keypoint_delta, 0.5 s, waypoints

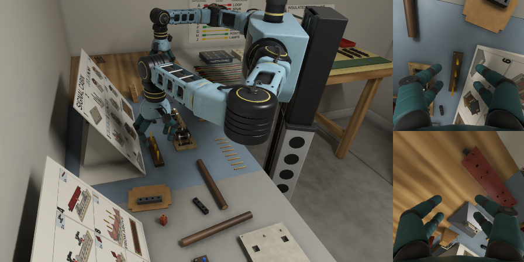R -145 487 1213, 0 100 0, 90 0 -43, 58, tips 19 -37 131, 19 37 131, -19 37 131, -19 -37 131. L -103 488 653, -3 100 0, -88 -2 -48, 59, tips 19 38 131, 19 -38 131, -19 -38 131, -19 38 131. Base. Camera 588, 3 58 82, 100 -4 0

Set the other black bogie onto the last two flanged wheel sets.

R500500500496500502504500498t500499500i500501500m500500500r500500500 L482529397566499446447502537t500500500i500500500m500500500r500500500 B500500500
